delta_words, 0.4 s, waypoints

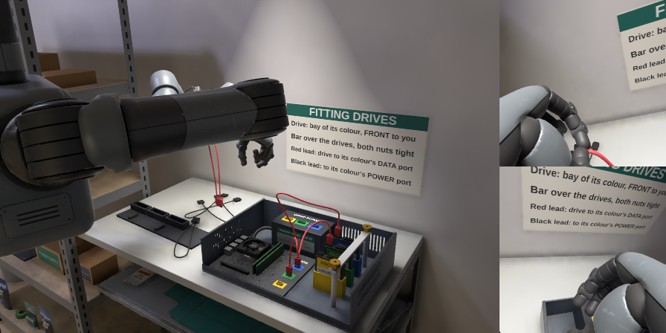R -7 376 1095, -21 95 25, 93 13 33, 26, tips 17 26 124, 25 68 125, 6 68 125, -13 40 67. L -131 335 1205, 32 95 -2, -29 7 -95, 0, tips 18 -38 107, 24 -50 109, 6 -44 66, -13 -42 58. Base. Camera 636, -1 34 94, 100 3 0

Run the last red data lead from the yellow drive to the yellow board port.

R left 67 down 143 away 52 tipaway 2 cw 9 tipleft 4 open 1t500499500i500500500m500500500r500500500 L up 1t500497499i500504498m500500500r500501501 B500500500
